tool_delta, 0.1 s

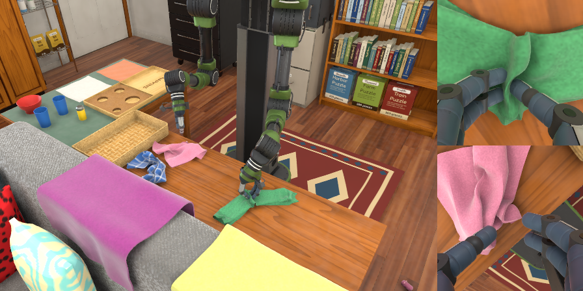R -195 949 1389, 0 100 0, -21 0 98, 27, tips 0 -23 146, 12 21 147, -12 22 147. L 105 1045 1037, 0 100 0, -90 0 -44, 2, tips 0 7 146, 12 -11 147, -12 -12 147. Base. Camera 1065, -1 61 80, 100 2 0

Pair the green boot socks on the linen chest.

R500500500500500500499t500499500i500500500m500500500 L502499482498502505498t500487494i500510496m500510496
